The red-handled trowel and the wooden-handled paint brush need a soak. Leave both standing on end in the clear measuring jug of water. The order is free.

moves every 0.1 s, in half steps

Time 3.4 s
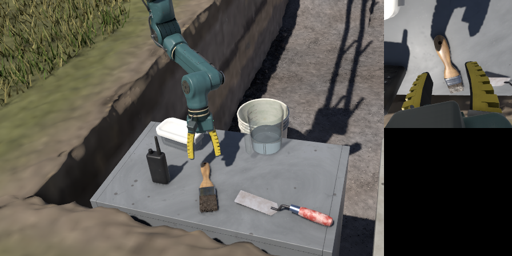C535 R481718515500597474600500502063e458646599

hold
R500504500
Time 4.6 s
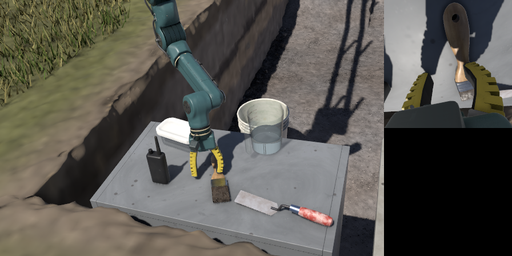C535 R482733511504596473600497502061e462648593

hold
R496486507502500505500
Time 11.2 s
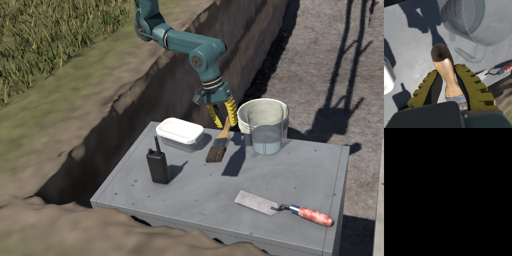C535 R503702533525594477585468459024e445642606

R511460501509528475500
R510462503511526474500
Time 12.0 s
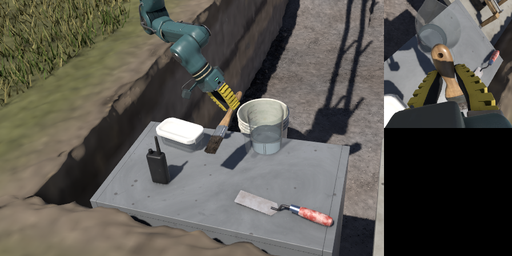C535 R507687533555582484548453426024e449639613

R521452502521516473500
R531444510524516476500
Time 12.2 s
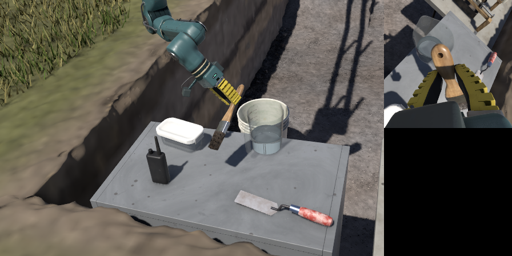C535 R510681533562577486539455420024e451639614

R545432517528514481500
R558422524531512485500
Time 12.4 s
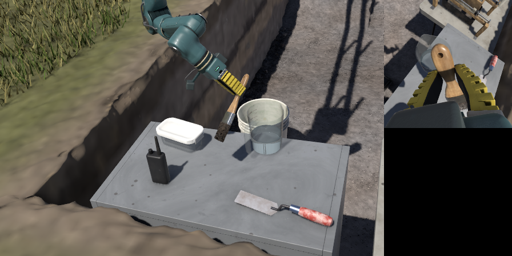C535 R515673535566574491531461413024e451639612

R566418529532510487500
R572422531532508490500
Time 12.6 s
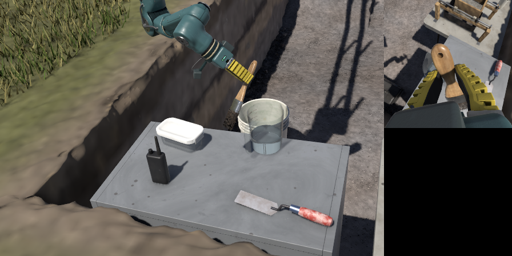C535 R522665539569572497526471408024e451639609

R571432529533506486500
R567444522532504479500
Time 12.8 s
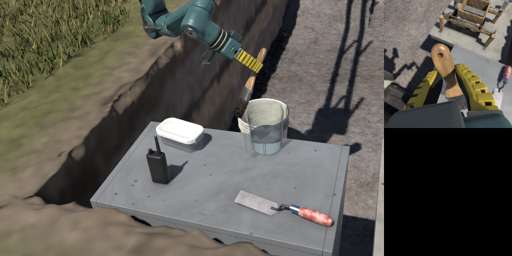C535 R530658542573568504523481405024e452640604

R558462515529504475500
R548476508527506471500
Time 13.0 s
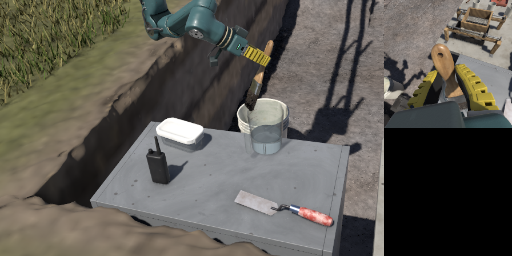C535 R536654543580560510520489403024e454640602

R538488502524506468500
R529496497520508467500
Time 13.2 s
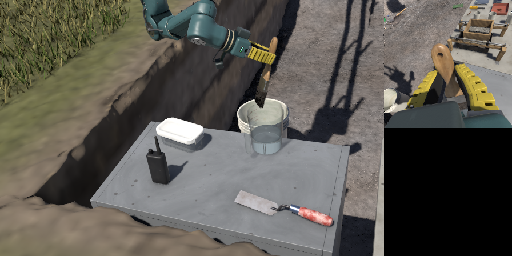C535 R540653543586549512517495402024e455641602

R521500495514508474500
R513504498510504481500
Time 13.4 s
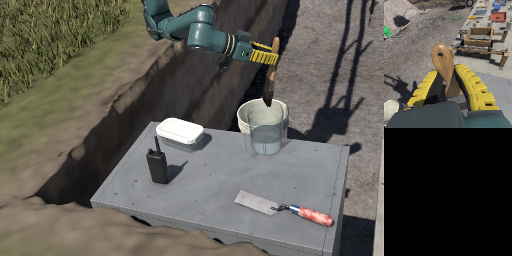C535 R542653543591540512514499401024e455641603

R506502497506502489500
hold
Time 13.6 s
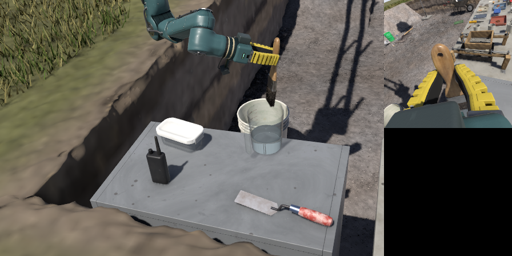C535 R542653542592537512513500401024e455641603

hold
hold
R502524501
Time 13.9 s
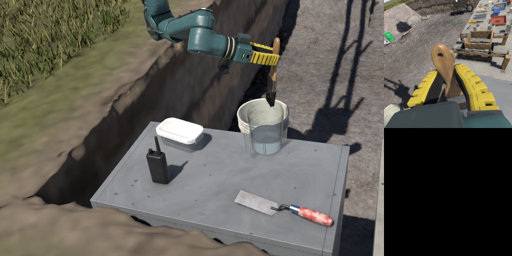C535 R542653542592537512513500401024e455641603

R504550502
R504574502
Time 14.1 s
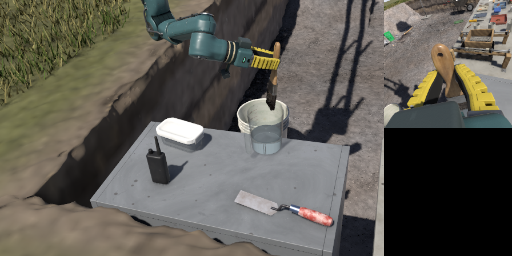C535 R543658543592537513514500401024e455642603

R504586500
R506594501
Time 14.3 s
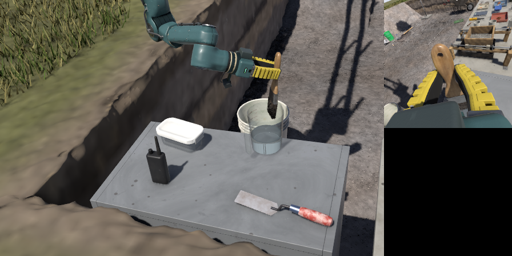C535 R543668543592537513514500401024e455643603

R506592501
R504584500
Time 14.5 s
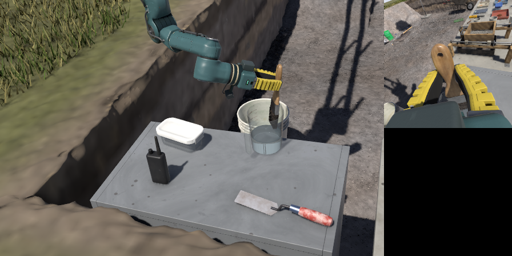C535 R544678543592537513514500401024e455644602

R504574500
R504558500
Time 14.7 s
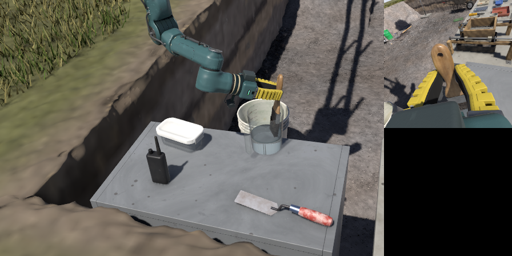C535 R545686543592537512513500401024e456645601

R502546501
R502534501
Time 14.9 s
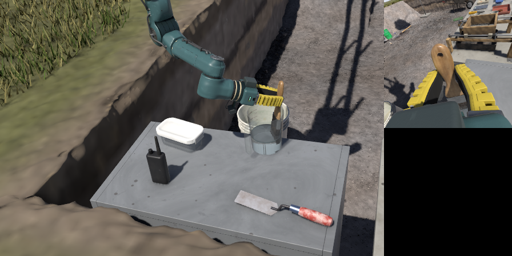C535 R545691543592537512513500401024e457645599

R502524501
R500516500
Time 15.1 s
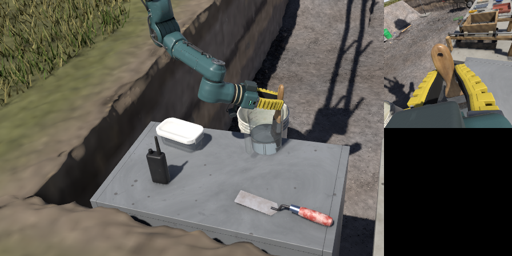C535 R545694543592537512513500401024e457646599

R500512500
hold
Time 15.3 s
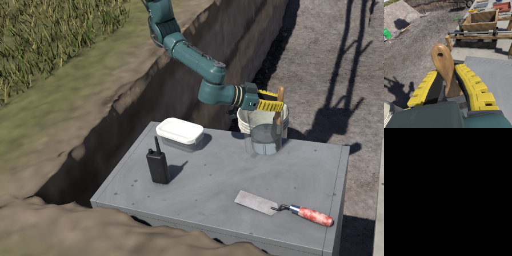C535 R545696543592537512513500401024e458646598

hold
hold
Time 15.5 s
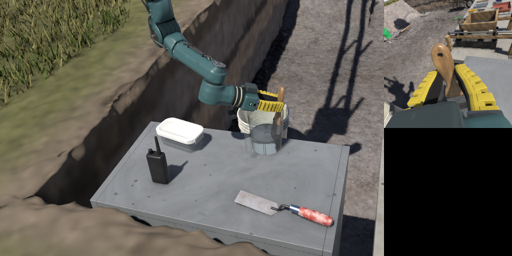C535 R545696543592537512513500401024e458646598

R500500500502500501540
R500500500502500501540
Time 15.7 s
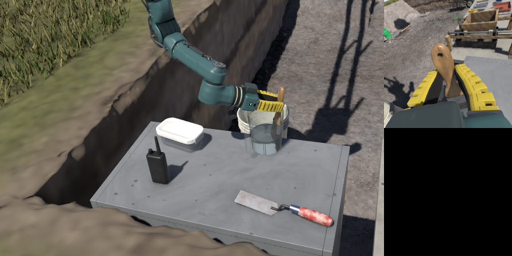C535 R545696543592537512513500401024e458646598

R500500500500500500540
R500500500500500500531
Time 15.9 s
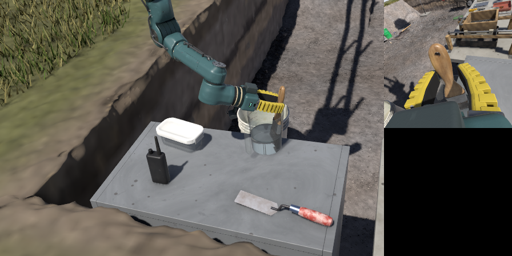C535 R545696543592538513513501401037e458646598

hold
hold
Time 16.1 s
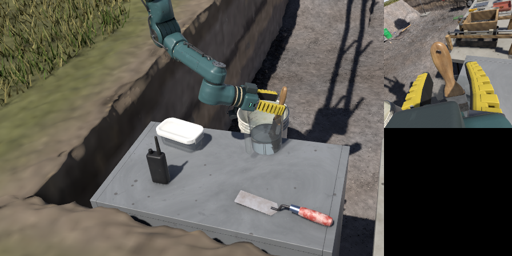C535 R545696543592538513513501401063e458646598

hold
hold
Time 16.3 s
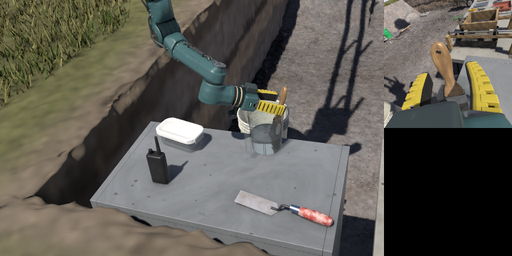C535 R545696543592538513513501401063e458646598

R480484494
R461466488501502503500
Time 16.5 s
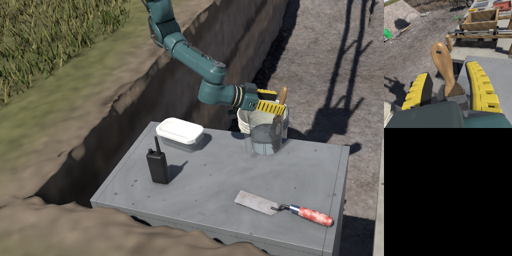C535 R544694543592538513513501401063e458646599

R449450473502506510500
R452442454502510517500
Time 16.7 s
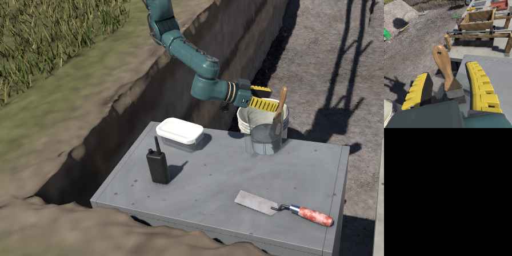C535 R538689540591540511511502401063e457645602

R472446429503514524500
R496458414505518530500
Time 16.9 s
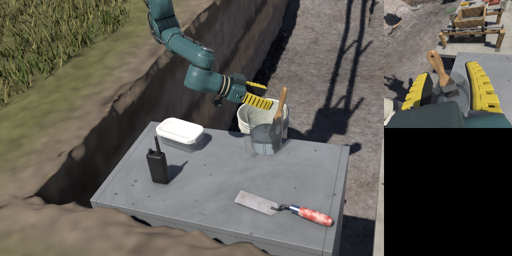C535 R534683533587548507506503400063e458644600

R514464406506518531500
R519470408505518532500
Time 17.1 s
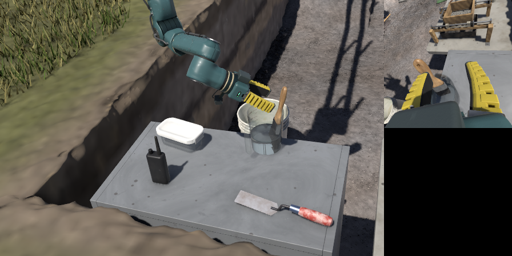C535 R535680523582558503499506400063e462644593

R524472408505520532500
R523472410505520532500
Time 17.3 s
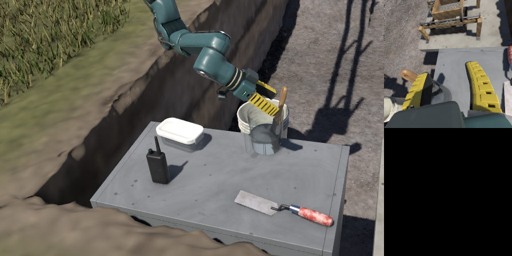C535 R538677513574567498491508401063e466644585

R521472409505520532500
R520472411505520532500
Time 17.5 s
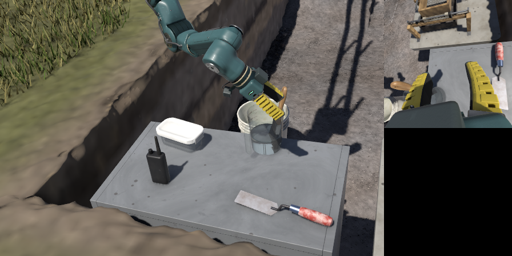C535 R540674503566575495483509402063e473642575

R520472411505520532500
R521470409503518533500
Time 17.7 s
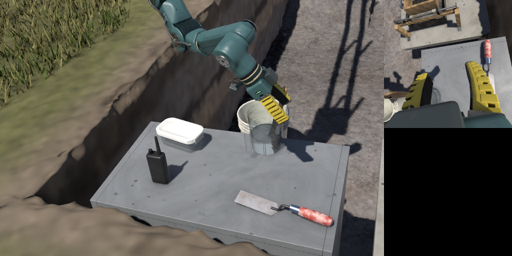C535 R542672496558581493477509403063e480638566

R521472409503518533500
R522472412505520532500
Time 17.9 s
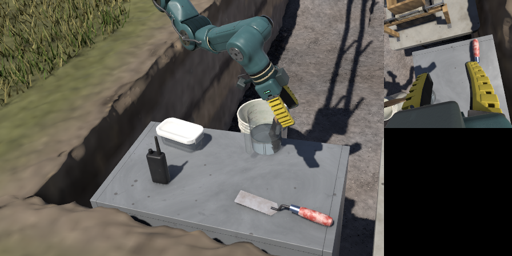C535 R545668484545589490467506406063e488632556

R519476413505520532500
R518480419504518531500
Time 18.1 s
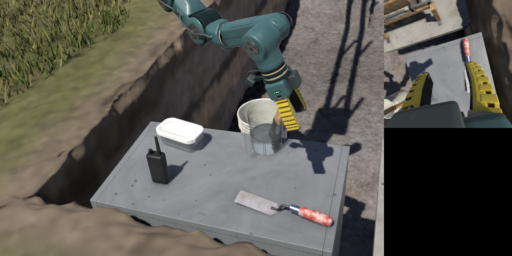C535 R547665474533594490460505409063e495624547

R513496441502514526500
R508510464501510519500
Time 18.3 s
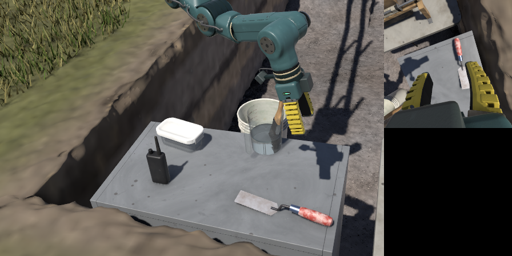C535 R548663467523597490454501411063e502615540

R501516485502506510500
hold
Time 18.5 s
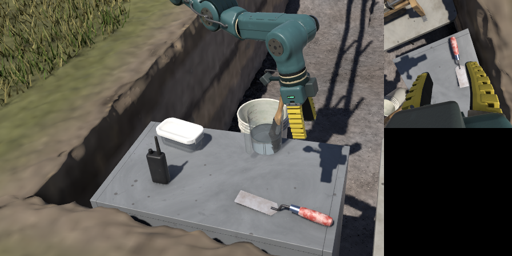C535 R549665465519598490452500412063e504611538

hold
hold
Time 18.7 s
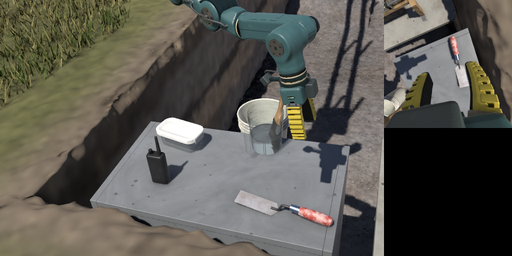C535 R548665465518598490452500412063e504612538

B500499500
B500492500
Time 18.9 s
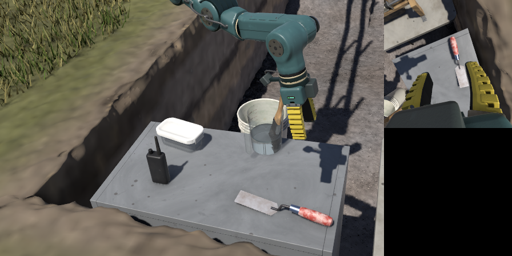C535 R548665465519598490452500412063e504612538

B500481500
B500475500
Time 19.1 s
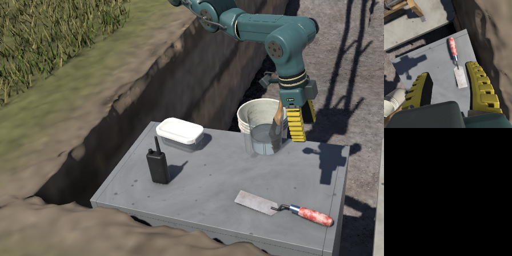C535 R547665462519598490452500412063e503612535

B500481500
hold
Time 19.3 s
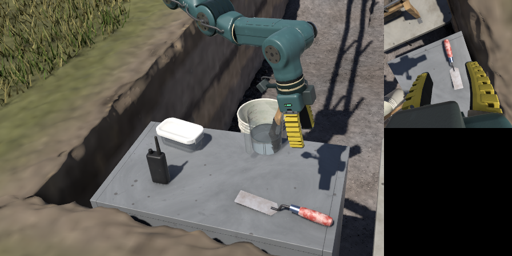C535 R545665457519598490452500412063e501612530

hold
hold
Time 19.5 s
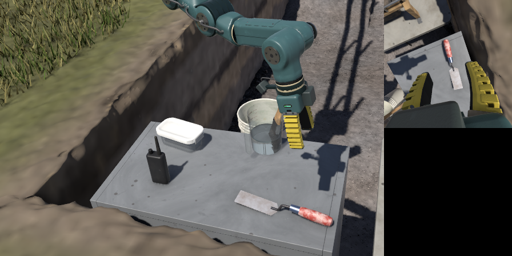C535 R545665457519598490452500412063e501612530

hold
hold
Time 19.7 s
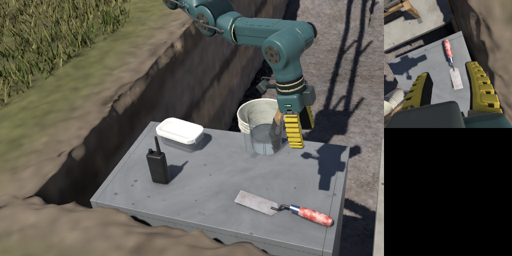C535 R545665458519598490452500412063e501612530

hold
R500502500
R500510500e500510500
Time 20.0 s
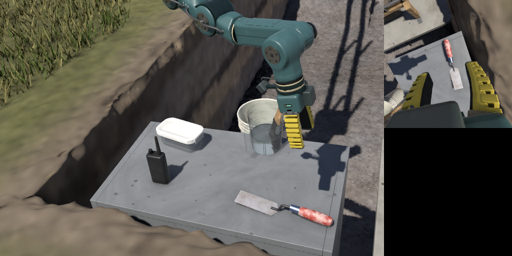C535 R545666458519598490452500412063e501612530

R500522500e500522500
R500532500e500534500
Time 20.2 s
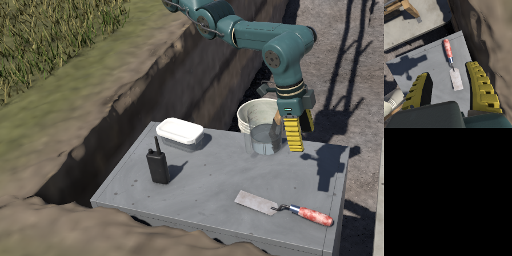C535 R545669458519598490452500412063e501614530

R500540500e500540500
R500548500e500542500
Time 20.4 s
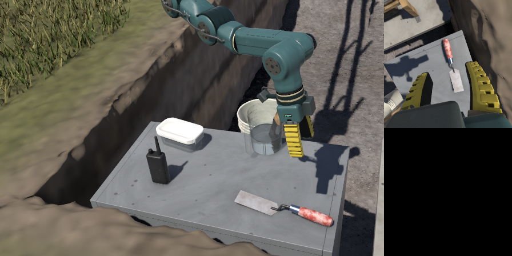C535 R545674458519598490452500412063e501618530

R500550500e500542500
R500544500e500542500
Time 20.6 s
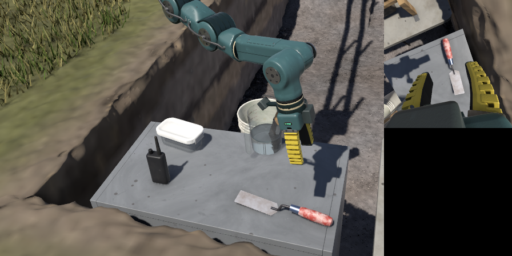C535 R545679458519598490452500412063e501623530

R500540500e500542500
R500540500e500542500
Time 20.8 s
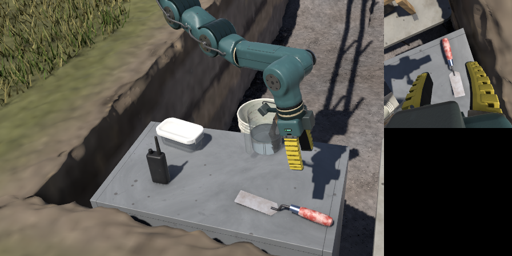C535 R545683458519598490452500412063e501627530

R500542500e500542500
R500544500e500542500
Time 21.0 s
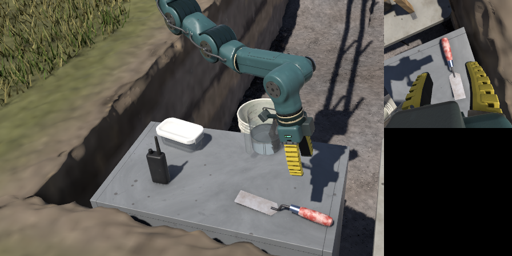C535 R545688458519598490452500412063e501632530

R500540500e500542500
R500540500e500542500
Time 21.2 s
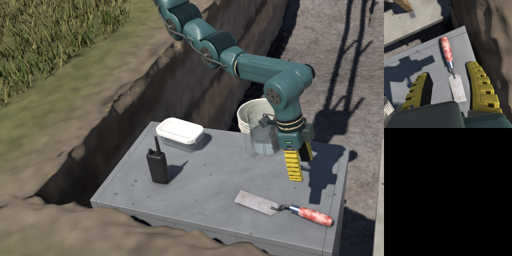C535 R545693458519598490452500412063e501636530

R500542500e500542500
R500540500e500540500
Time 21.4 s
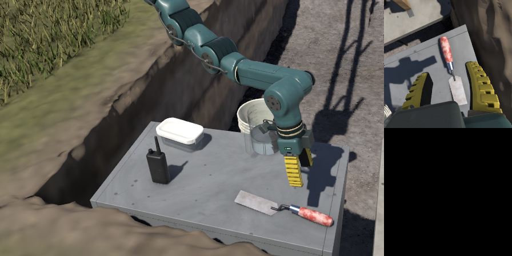C535 R545696458519598490452500412063e501641530

R500538500e500540500
R500538500e500540500
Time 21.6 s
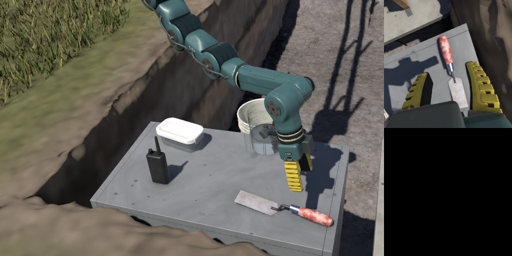C535 R545701458519598490452500412063e501645530

R500540500e500540500
R500540500e500540500
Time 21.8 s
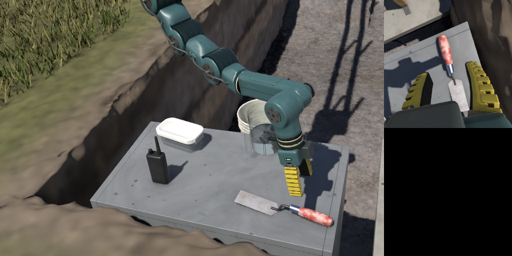C535 R545705458519598490452500412063e501650530

R500538500e500540500
R500540500e500540500
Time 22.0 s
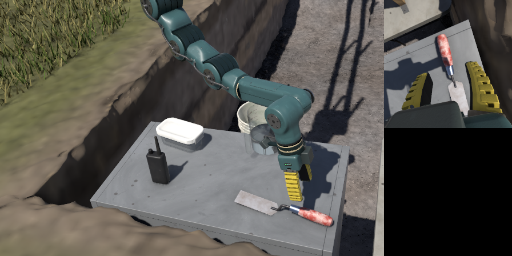C535 R545709458519598490452500412063e501654530

R500540500e500540500
R500534500e500538500
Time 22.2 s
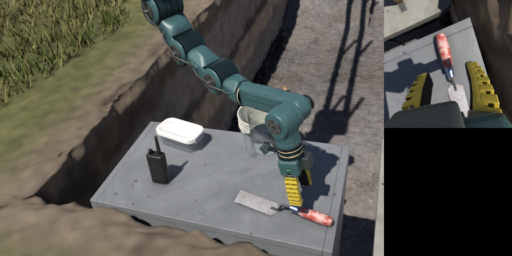C535 R545713458519598490452500412063e501658530

R500524500e500534500
R500512500e500522500
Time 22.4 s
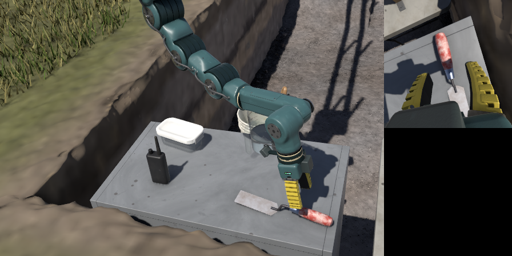C535 R545716458519598490452500412063e501662530

R500504500
hold
